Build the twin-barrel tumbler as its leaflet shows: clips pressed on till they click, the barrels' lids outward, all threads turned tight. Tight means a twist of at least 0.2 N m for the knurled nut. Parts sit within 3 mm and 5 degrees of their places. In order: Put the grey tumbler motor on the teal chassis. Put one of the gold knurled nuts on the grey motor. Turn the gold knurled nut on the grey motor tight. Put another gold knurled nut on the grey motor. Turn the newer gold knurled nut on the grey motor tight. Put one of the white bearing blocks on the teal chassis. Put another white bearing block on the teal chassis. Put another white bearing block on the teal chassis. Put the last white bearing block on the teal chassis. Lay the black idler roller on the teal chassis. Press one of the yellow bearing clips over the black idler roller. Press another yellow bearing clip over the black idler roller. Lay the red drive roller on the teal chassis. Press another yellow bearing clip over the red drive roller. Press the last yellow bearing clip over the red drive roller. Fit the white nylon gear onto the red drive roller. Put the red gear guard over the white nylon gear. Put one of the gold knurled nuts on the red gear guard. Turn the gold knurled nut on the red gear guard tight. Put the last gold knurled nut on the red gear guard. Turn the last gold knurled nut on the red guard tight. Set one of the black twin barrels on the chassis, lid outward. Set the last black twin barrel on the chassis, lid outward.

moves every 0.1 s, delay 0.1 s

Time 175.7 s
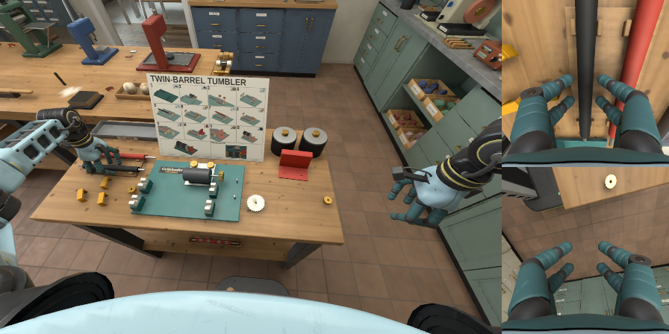C554 R591602295500600500528500596035t519474631i519526631m481526631r481474631e629550228 L368640350500600499507501600033t518524631i519476631m481475631r481524631e387568278

hold
hold
Lt500494500i500505500m500505500r500495500
hold
Lt500494500i500505500m500505500r500495500
Lt500494500i500505500m500505500r500495500
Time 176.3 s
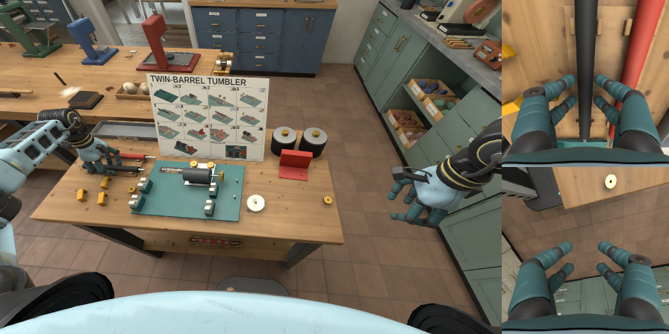C554 R591602295500600500528500596035t519474631i519526631m481526631r481474631e629550228 L368640351500600500507500600024t518519631i519480631m481479631r481520631e387568278

Lt500494500i500505500m500505500r500495500
Lt500499500i500505500m500505500r500495500
Lt500498499i500502499m500502499r500498499
Lt500492497i500511496m500511496r500490496
L500500499t500485494i500519492m500519492r500481492
Lt500482492i500525488m500524488r500476488
L500498498m500524489
L500492498r500477489
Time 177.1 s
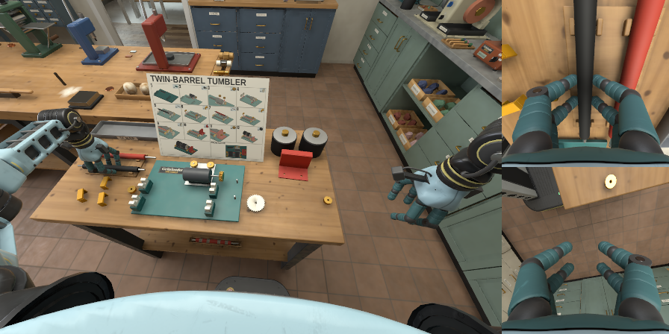C554 R591602295500600500528500596035t519474631i519526631m481526631r481474631e629550228 L368640351500600500507500600016t518515631i519483631m481483631r481515631e387568278

L500483498t500484493
L501471499
L501463499
L501463499
L500470499
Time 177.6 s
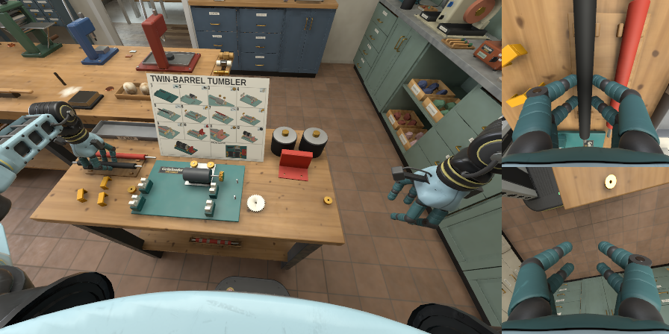C554 R591602295500600500528500596035t519474631i519526631m481526631r481474631e629550228 L368633350500600500507500600016t518515631i519483631m481483631r481515631e385565276

L500481499
hold
hold
hold
hold
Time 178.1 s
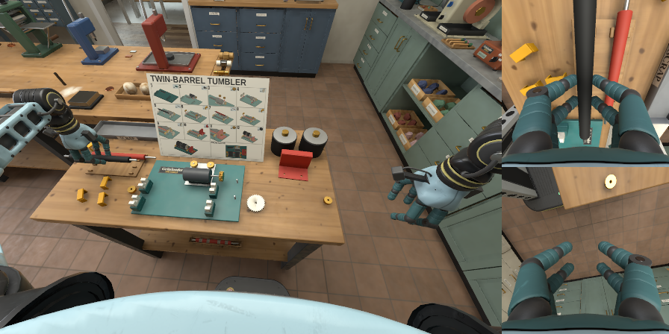C554 R591602295500600500528500596035t519474631i519526631m481526631r481474631e629550228 L368625350500600500507500600016t518515631i519483631m481483631r481515631e384563276

hold
hold
L502498499
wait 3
L506494495
L513489492
L525483486
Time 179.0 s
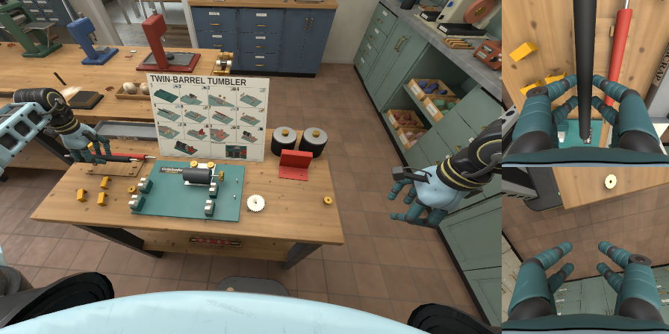C554 R591602295500600500528500596035t519474631i519526631m481526631r481474631e629550228 L369625350500600500507500600016t518515631i519483631m481483631r481515631e384562275

L537480480
L548483474500500499500
L555488471
L558493469
L560497469
